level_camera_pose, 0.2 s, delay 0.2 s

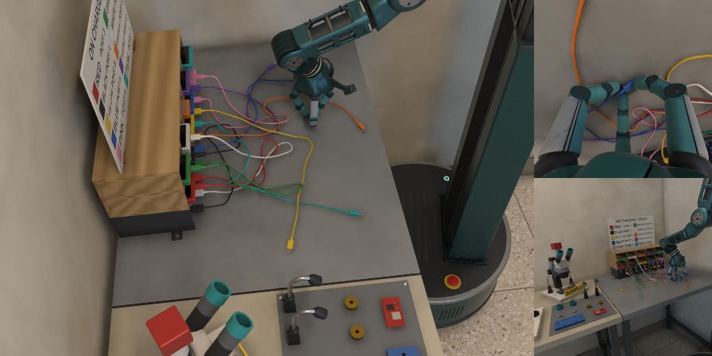R 44 1040 1025, -6 100 2, -85 -4 -52, 21, tips 0 -15 152, 24 14 152, -12 7 152. Base. Camera 1058, -5 78 62, 100 6 0
R511760506494600502415496448021t500500500i500500500m500500500 B500500500

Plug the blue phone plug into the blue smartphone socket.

R511760507494600503415496448014t500507500i498499500m505497499
